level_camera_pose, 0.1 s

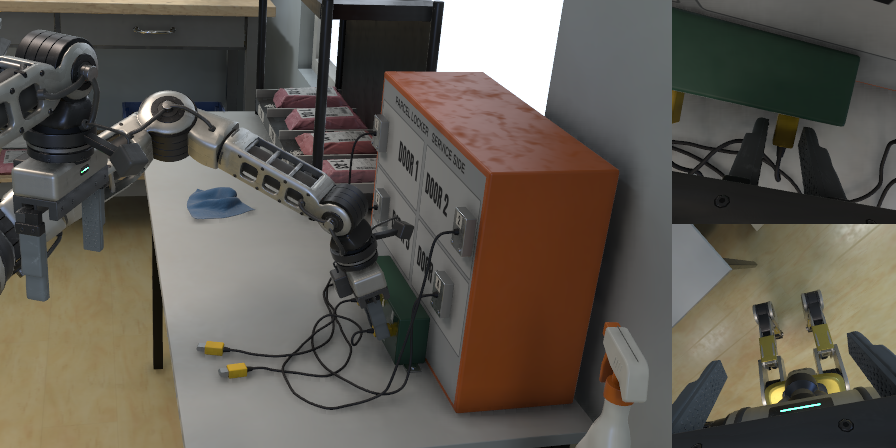R -249 452 883, 0 100 0, -22 0 -97, 110. L 116 728 1275, 34 94 8, 24 0 -97, 29. Base. Camera 782, 3 40 91, 100 -7 0
R438613471500600500478500403110 L529682569534594508524500403029 B500500500

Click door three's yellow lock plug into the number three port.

L529682569533594508524500403029
